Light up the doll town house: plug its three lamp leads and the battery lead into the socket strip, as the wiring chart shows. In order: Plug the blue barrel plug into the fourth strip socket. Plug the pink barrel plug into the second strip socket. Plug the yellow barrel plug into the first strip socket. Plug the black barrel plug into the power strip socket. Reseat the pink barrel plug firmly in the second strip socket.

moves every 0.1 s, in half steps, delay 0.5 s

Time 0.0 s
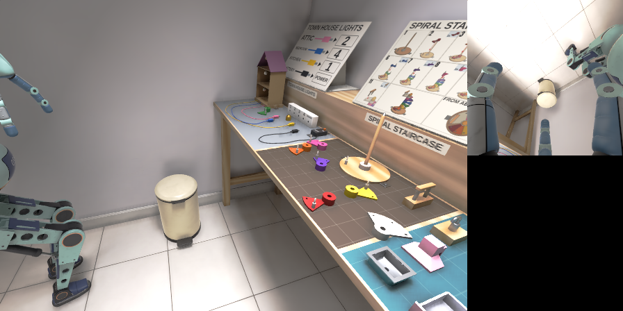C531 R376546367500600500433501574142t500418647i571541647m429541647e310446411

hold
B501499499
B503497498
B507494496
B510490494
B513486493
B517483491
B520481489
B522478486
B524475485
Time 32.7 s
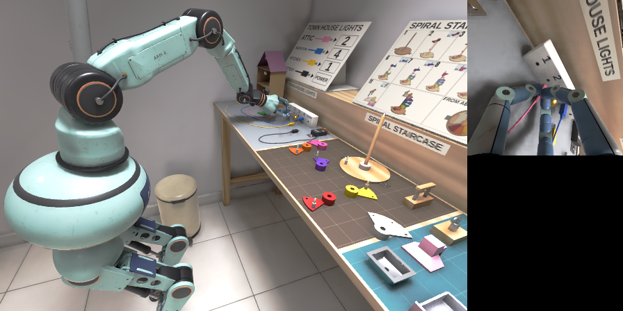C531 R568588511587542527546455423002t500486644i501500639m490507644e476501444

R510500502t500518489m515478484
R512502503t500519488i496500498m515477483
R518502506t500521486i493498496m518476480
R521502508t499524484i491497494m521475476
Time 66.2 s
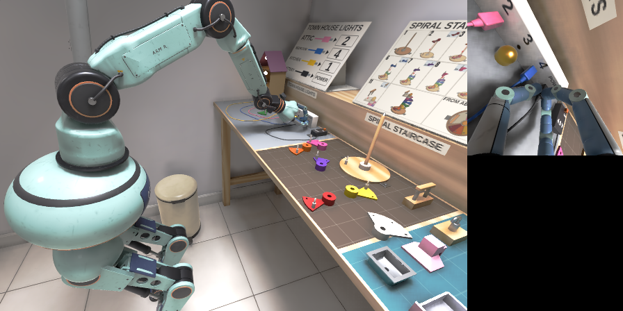C531 R582588484584547529550455426006t500485644i502501638m488509644e485494429

R437462501499500507500t500481502i524514506m482509502
R431462512497500508500i517510504m487507501
R425462519497500508500i509505502
R422462520497500508500t500498500i504503501
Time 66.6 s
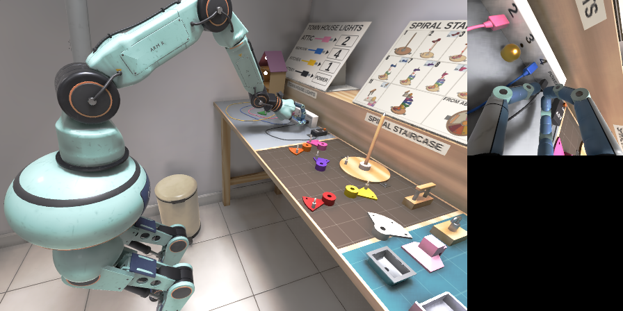C531 R577585482583547529550456426010t500483644i505503639m487509644e483489428

R422462520497500508500
R424462521497500508500
R428464520i501500500
R455478513i501500500
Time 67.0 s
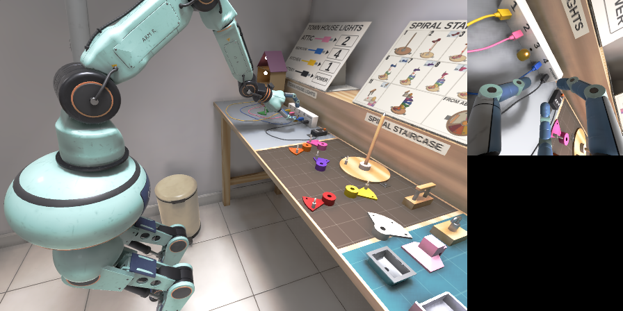C531 R564577482581551528553457427053t500464647i528516646m470518646e475477426

R484492504
hold
hold
R517512519501502497500t500506500i495497500m505497500
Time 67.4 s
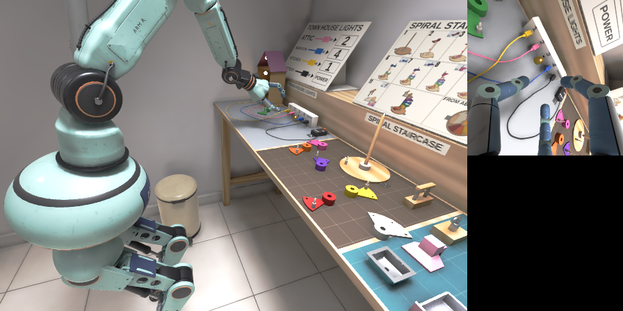C531 R546569487578556527555459427059t500462647i532519647m468519646e464467425

R533524536502502495500t500512500i489494500m510494500
R540530544503500492500t500512500m510494500
R540528542502500490500t500512500i489494500m510494500
R540530542504500490500t500501500i498499500m502499500
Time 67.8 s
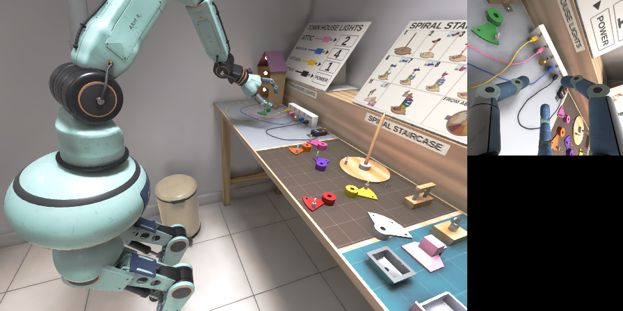C531 R541566488578557527555459428059t500462647i533519647m468519646e461464424

R541530545504500490500t500508497i489494495m510494496
R542532543504500490500t500504500i496497500m504498500
R543532540505500491500
R543534534503500492500t500500501i502501501
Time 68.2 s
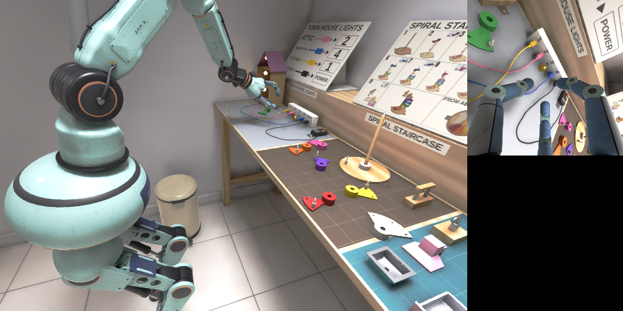C531 R547570494580554527553458427041t500472647i525514647m475514647e465471430

R540534527502500495500t500510496i487493494m513493494
R536530519t500501500i499500500m501500500
R534528514t500505498i493496497m507496497
R530522509t500495502i506503503m494503503
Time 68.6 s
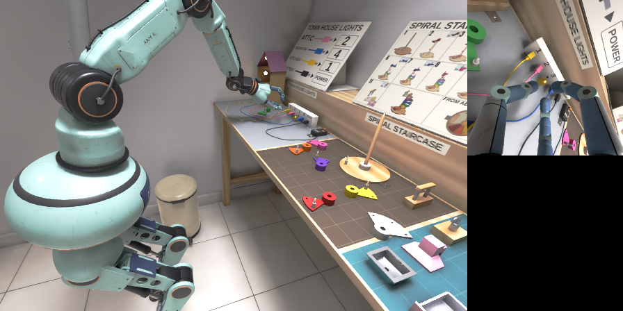C531 R556576503584547527550456425022t500480645i516509645m483510645e470483438

R524518509
R519514509
R516508506
R510504502
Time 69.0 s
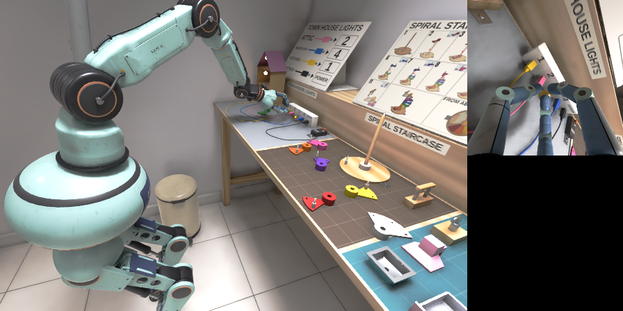C531 R565583509585544528548455424009t500486644i510506644m489506644e475495442

hold
hold
Rt500504500i496498500m504498500
hold
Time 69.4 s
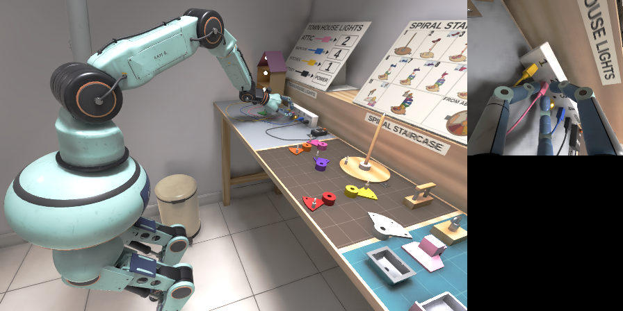C531 R570588512585544528548455424020t500482646i515509646m484509646e477502443

Rt500504500i496498500m504498500
Rt500502499i497498498m503498498
Rt500509495i488493492m513492492
Rt500517491i480488486m521487485
Rt500518489i480488485m523486483
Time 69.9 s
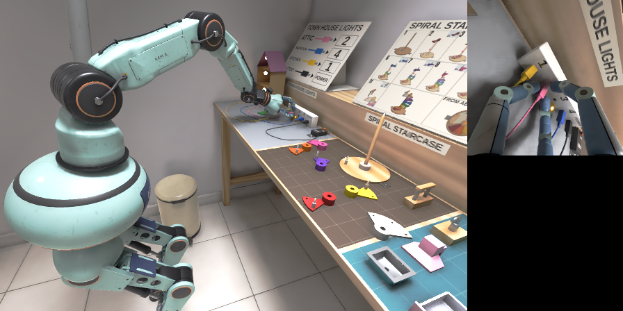C531 R572588512585544528548455424020t500482646i516509647m484509646e478503444

Rt500519489i486492490m522484483
Rt500516491i489494493m519485486
Rt500513493i492496495m516487488
Rt500511494i494497496m514488490
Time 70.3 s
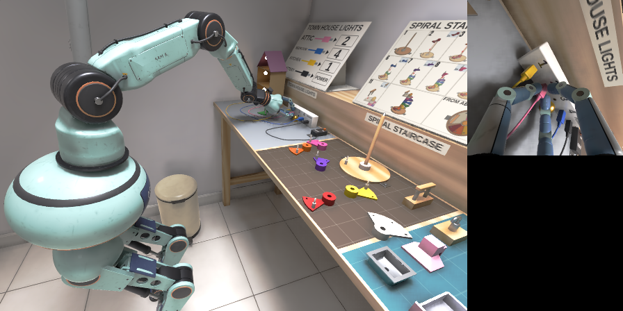C531 R572588512585544528548455424010t500486646i509505644m488508646e478503444

Rt500514492i492495494m516486488
R500502500500504496500t500516491i489494492m518484486
R501504502501506493500
R504504505t500517490i487493491m520483484
R509504505t500521488i483490487m526483480
R513504505t500523485i481489484m529482476
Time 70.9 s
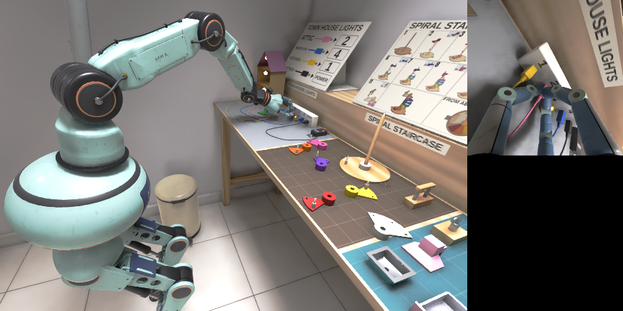C531 R572588512585544528548455424003t500487645i503501641m490508645e478503444

R513506505t500524485i480488483m530481475
R505504502
R499504498
R497502497
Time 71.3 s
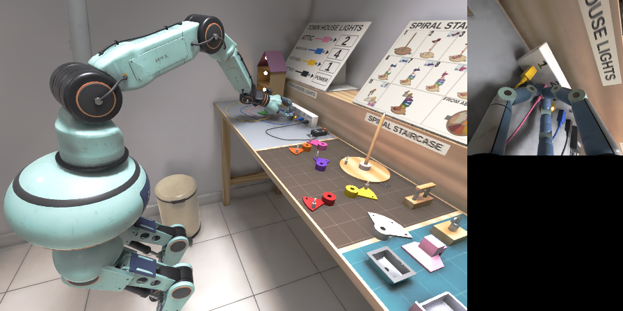C531 R572588512588541526544454423003t500487645i502501640m489508645e477505445

R497502497
R497502499
hold
Ri481489483m527481476
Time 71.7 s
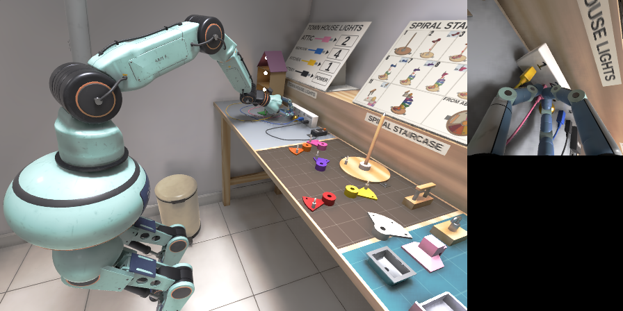C531 R572588512588541526544454423002t500488645i502501640m491509645e477505445

hold
Rt500522487i482490485m526481478
Rt500516491i489493491m519485485
R500500500t500503498i503502501m504494496
Rt500493501i514508506m493501501
Rt500492502i517510507m491501502
R497498499t500492502m490501502
R492494497i507504502m494501501
R487490495i502501500m499501500
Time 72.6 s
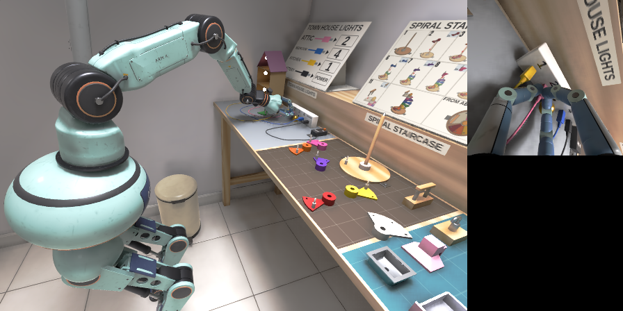C531 R572588512588541526544454423002t500488645i502501640m491509645e477505445

R480486493t500500499
R472476490499500503500t500501500
R465466484499498507500t500495500i505503500m495503500
R459460476498498510500t500483500i515509500m485508500
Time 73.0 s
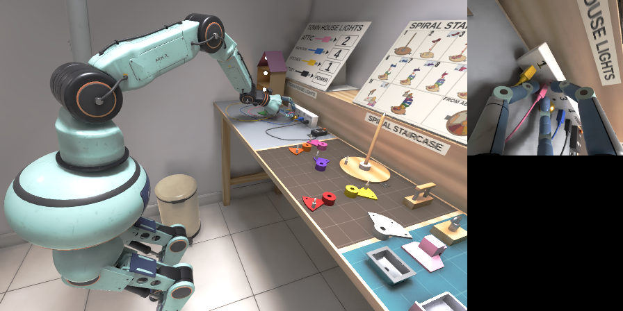C531 R572588512587541526544454423025t500479647i517510647m482510647e477504445

R455462467496498510500t500484500i514508500m486508500
R449462457496498510500
R446462449495498513500
R446462445495498513500
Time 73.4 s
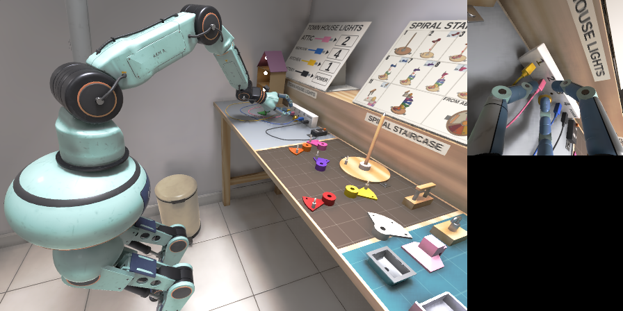C531 R566584510587542526545455423026t500479647i518510647m482511647e475499444

R446464445495498513500
R447464447496500510500
R448468450497500508500
R468480470
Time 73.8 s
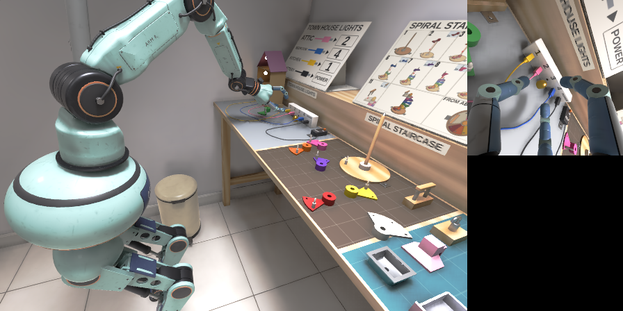C531 R556575502583549527550456425058t500462647i532518647m468518647e470484438

R489494489
hold
hold
hold
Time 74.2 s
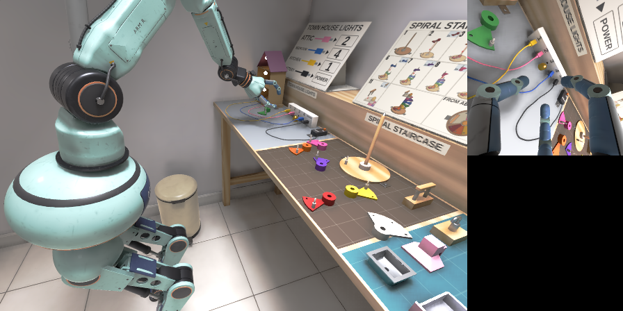C531 R543568491578556527555459427060t500462647i533519647m467519647e463469428

hold
hold
hold
hold
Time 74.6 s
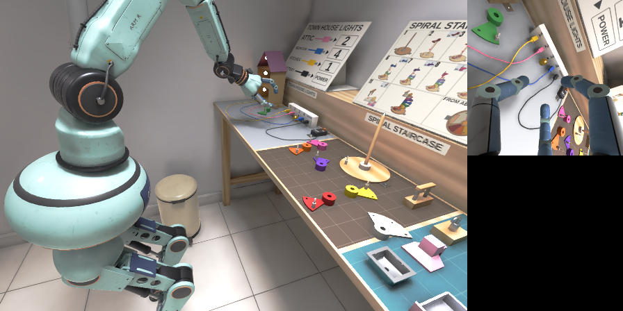C531 R541566488578557527555459427060t500462647i533519647m467519647e461464424

hold
hold
hold
hold
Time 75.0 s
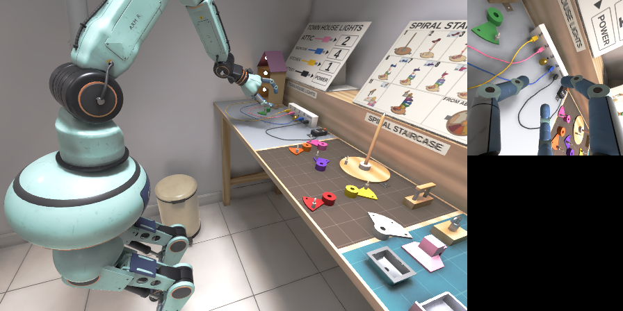C531 R541566488578557526555459427060t500462647i533519647m467519647e461464424

hold
hold
hold
hold
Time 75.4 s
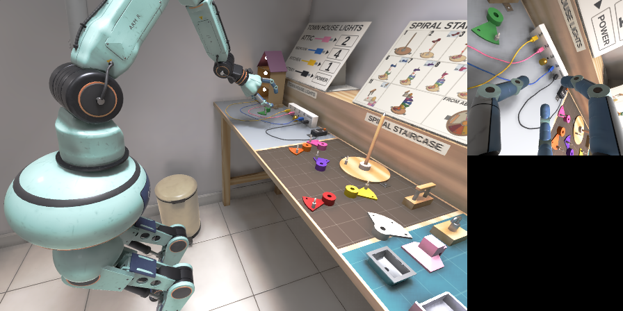C531 R541566488578557526555459427060t500462647i533519647m467519647e461464424

done
